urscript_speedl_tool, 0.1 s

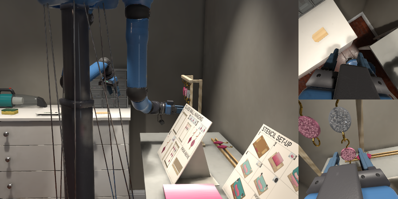R 214 354 1773, 100 7 6, 6 1 -100, 61. L -225 300 2041, 23 88 41, 77 10 -63, 61. Base. Camera 554, 0 16 99, 100 -1 0

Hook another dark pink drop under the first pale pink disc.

speedl(in_tool([0.011, 0.008, -0.095, 0.00, 0.00, 0.00]), a=5) # right
rq_move(90) # right
speedl(in_tool([0.000, 0.000, 0.000, 0.00, 0.00, 0.00]), a=5) # left
rq_move(91) # left
set_base([0.000, 0.000, 0.00])
